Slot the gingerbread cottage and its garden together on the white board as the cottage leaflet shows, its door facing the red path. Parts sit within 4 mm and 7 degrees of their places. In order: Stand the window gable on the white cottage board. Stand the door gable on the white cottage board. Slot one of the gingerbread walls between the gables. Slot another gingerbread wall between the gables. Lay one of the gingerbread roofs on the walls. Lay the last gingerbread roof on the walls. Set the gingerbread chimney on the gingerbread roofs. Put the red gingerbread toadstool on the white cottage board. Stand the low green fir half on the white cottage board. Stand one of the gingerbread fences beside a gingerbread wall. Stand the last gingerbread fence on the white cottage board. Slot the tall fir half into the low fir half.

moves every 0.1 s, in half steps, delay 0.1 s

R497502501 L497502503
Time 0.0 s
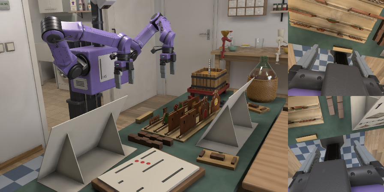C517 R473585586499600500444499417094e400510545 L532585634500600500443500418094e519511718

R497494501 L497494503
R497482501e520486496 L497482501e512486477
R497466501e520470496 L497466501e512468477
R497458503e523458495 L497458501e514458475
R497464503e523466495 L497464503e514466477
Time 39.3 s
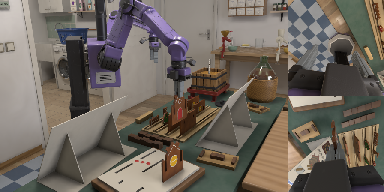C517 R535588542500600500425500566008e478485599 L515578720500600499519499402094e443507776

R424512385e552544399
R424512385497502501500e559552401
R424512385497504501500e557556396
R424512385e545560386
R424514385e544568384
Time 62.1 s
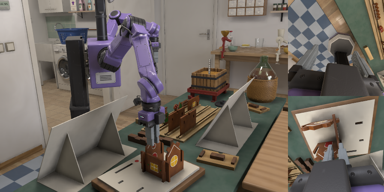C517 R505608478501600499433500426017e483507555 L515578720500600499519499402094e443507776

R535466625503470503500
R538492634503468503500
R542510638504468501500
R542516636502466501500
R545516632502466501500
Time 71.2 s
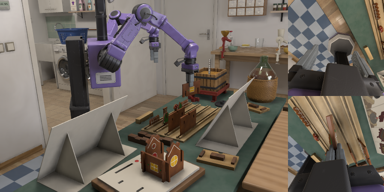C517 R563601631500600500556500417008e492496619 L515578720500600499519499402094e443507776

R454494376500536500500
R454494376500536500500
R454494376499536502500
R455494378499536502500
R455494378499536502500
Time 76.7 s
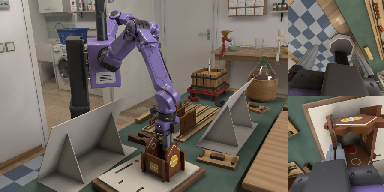C517 R519627492500600500431500428008e487512554 L515578720500600499519499402094e443507776

hold
hold
hold
R493508517504498501509
hold
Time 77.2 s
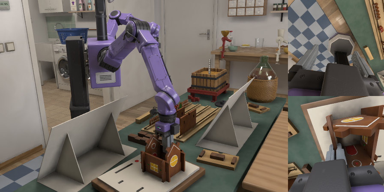C517 R520628492500600500431500428008e487513553 L515578720500600499519499402094e443507776

hold
hold
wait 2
R494486517
R498464520502500501500
R510442535503508503500
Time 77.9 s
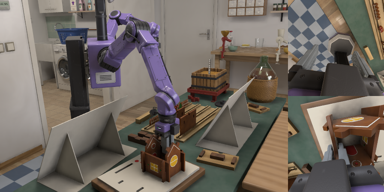C517 R519628492500600500431500428017e487513553 L515578720500600499519499402094e443507776

R526432557505518504500
R545436582506530506500
R560444601508540507500
R569452613510546508500
R572454614512548508500
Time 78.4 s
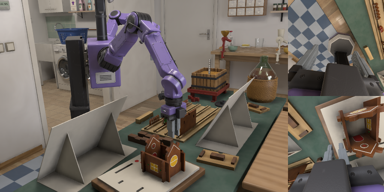C517 R528613501499600501420500440017e489504564 L515578720500600499519499402094e443507776

R572454616513546506500
R572452616513546506500
R572452616511548506500
R572452614511548506500
R573452612511548504500
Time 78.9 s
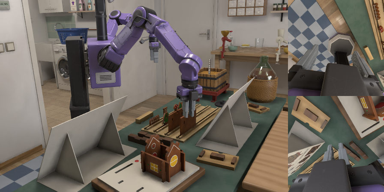C517 R544602520498600507405500468017e495500580 L515578720500600499519499402094e443507776

R573452612512548502500
R571452611512548502500
R564450613512546502500
R548446617511546499500e534530513
R528444621511546497500e520516521
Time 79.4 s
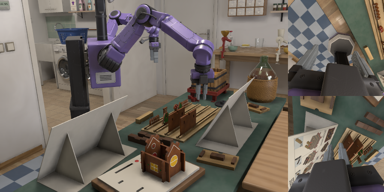C517 R563589544501599515400500507017e497498591 L515578720500600499519499402094e443507776

R495446625509544497500
R464446623509542497500
R437450616508536496500
R418456610507532498500
R407466606507528498500e452480543
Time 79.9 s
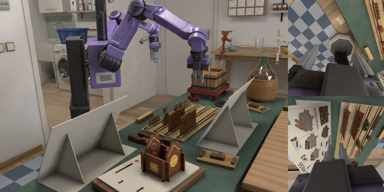C517 R562578569509598519408501540017e486490609 L515578720500600499519499402094e443507776

R405478604507528498500
R410512597507524498500e466492521
R422552584505520497500e487492481
R447592561504514499500e536498448
R469618538e584508430
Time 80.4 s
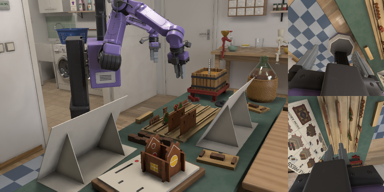C517 R543578588515597520419501558017e465485625 L515578721500600499519499402094e443507776

R487630521e621520424
R495630515e638532419
R501622515e638542419
R505612518e633552421
R505590516e615554430
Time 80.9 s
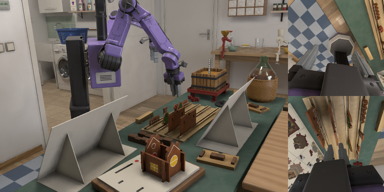C517 R540605593515597521420499561017e477487616 L515578720500600499519499402094e443507776

R505568516
R505538512
R501516509
hold
hold
